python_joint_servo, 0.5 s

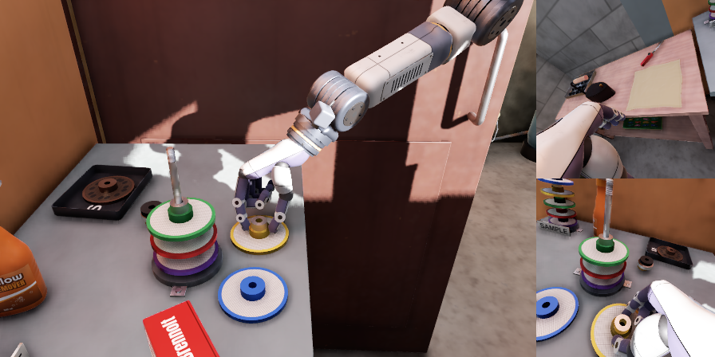R joints -24 25 3 98 8 -33 63, 411 -374 22, 28 31 -91, 74 -67 0, 14, tips 15 27 124, 15 69 125, 7 44 74, -10 40 66, -21 39 60. L joints 3 24 -16 125 10 -85 26, 466 208 216, 0 0 -100, -100 0 0, 96, tips 15 12 123, 21 -106 124, 4 -106 125, -13 -107 122, -28 -104 102. Torso joints 894. Base. Camera 663 61 410, -45 -73 -52, -85 53 -1
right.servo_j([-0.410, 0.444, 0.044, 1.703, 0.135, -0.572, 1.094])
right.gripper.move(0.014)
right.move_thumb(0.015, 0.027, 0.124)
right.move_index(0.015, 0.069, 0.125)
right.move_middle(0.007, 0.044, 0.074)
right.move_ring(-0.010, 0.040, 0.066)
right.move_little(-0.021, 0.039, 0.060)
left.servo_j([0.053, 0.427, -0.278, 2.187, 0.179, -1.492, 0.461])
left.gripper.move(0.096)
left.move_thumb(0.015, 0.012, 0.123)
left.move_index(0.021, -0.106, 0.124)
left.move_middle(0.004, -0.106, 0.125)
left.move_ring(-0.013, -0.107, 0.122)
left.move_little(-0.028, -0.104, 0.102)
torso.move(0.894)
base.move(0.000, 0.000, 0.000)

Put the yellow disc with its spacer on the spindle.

right.servo_j([-0.435, 0.452, 0.073, 1.795, 0.141, -0.647, 1.105])
right.gripper.move(0.000)
right.move_thumb(0.018, 0.054, 0.114)
right.move_index(0.019, 0.041, 0.116)
right.move_middle(0.007, 0.044, 0.069)
right.move_ring(-0.010, 0.040, 0.061)
right.move_little(-0.020, 0.039, 0.055)
left.servo_j([0.053, 0.427, -0.277, 2.187, 0.179, -1.491, 0.461])
